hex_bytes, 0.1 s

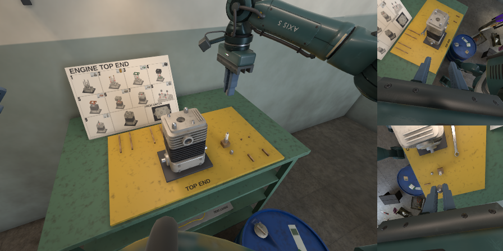R 123 243 444, 1 100 0, -32 0 95, 12. L -241 105 165, 53 74 40, 60 1 -80, 40. Base. Head -7 41. Camera 512, 0 66 75, 100 0 0

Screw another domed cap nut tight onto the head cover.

8897ED7548088075B5F01800800800800800800A3B800800800800800
